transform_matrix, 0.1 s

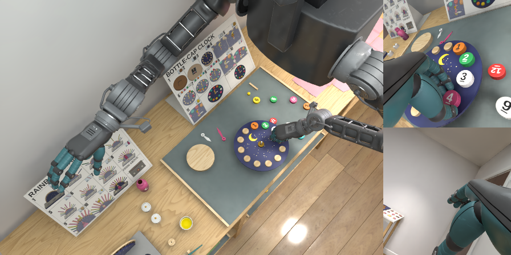R 747 -84 649, 72 16 -67, 67 6 74, 96, tips 15 -12 123, 21 106 124, 4 106 125, -13 107 122. L 89 105 61, 1 0 -100, -72 70 0, 26, tips 14 -25 125, 24 -66 125, 6 -66 126, -10 -43 56. Base. Camera 677 313 1439, -24 -34 -91, -71 70 -8
right matrix: -0.159 0.674 0.722 0.747 0.985 0.061 0.159 -0.084 0.063 0.736 -0.674 0.649; gripper: 0.096; thumb: 0.015 -0.012 0.123; index: 0.021 0.106 0.124; middle: 0.004 0.106 0.125; ring: -0.013 0.107 0.122
left matrix: -0.696 -0.718 0.005 0.089 -0.718 0.696 0.003 0.105 -0.006 -0.002 -1.000 0.061; gripper: 0.026; thumb: 0.014 -0.025 0.125; index: 0.024 -0.066 0.125; middle: 0.006 -0.066 0.126; ring: -0.010 -0.043 0.056
base: 0.000 0.000 0.000

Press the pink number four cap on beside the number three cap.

right matrix: -0.159 0.674 0.722 0.747 0.985 0.061 0.160 -0.083 0.064 0.736 -0.674 0.649
left matrix: -0.696 -0.718 0.005 0.084 -0.718 0.696 0.002 0.108 -0.005 -0.002 -1.000 0.081; gripper: 0.033; thumb: 0.014 -0.021 0.125; index: 0.025 -0.071 0.125; middle: 0.006 -0.069 0.126; ring: -0.010 -0.042 0.056
